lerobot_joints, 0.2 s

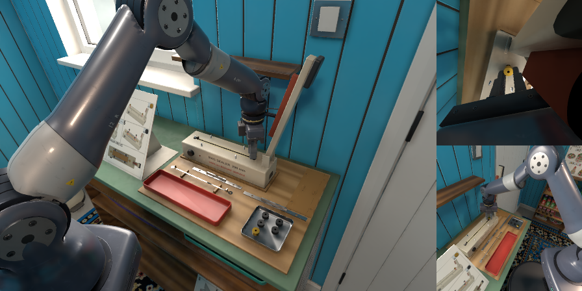R joints 44 58 66 0 56 42, 464 -385 106, 0 0 -100, -100 -7 0, 19. Torso joints 584. Base. Camera -168 -311 600, 81 4 -59, 1 -100 -6
{"j1.pos": 43.7, "j2.pos": 58.2, "j3.pos": 65.6, "j4.pos": 0.1, "j5.pos": 55.9, "j6.pos": 42.4, "grip.pos": 17, "t1.pos": 584.3, "forward.pos": 0.0, "left.pos": 0.0, "turn_left.pos": 0.0}

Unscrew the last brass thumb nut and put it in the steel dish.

{"j1.pos": 43.8, "j2.pos": 57.8, "j3.pos": 65.9, "j4.pos": 0.2, "j5.pos": 56.0, "j6.pos": 31.4, "grip.pos": 14, "t1.pos": 584.3, "forward.pos": 0.0, "left.pos": 0.0, "turn_left.pos": 0.0}
